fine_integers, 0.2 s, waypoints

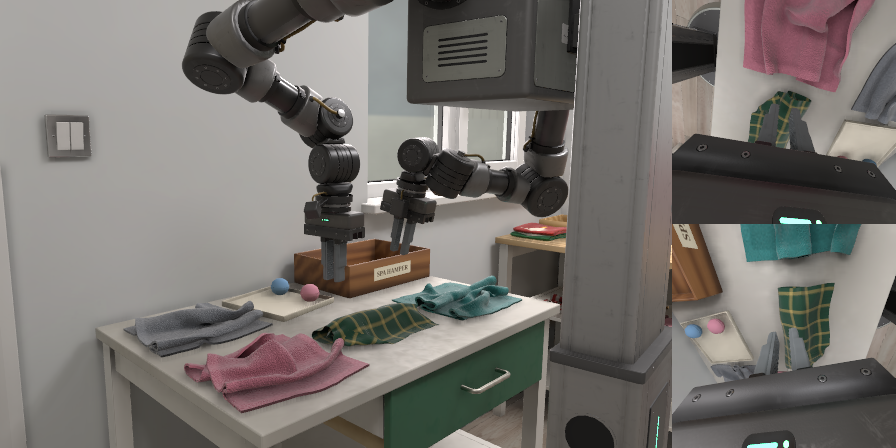R 376 -171 169, 21 1 -98, -98 -3 -21, 16. L 367 60 153, 1 0 -100, 100 3 1, 16. Base. Camera -319 841 410, 65 -75 -15, -75 -66 0
37595,-17103,16859,-21391,20789,-2122,1578,36665,6011,15294,21885,22481,75,1605,0,0,0

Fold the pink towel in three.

37595,-17103,17059,-21313,20787,-2306,1578,36674,6001,15286,21831,22426,136,1605,4,0,1845
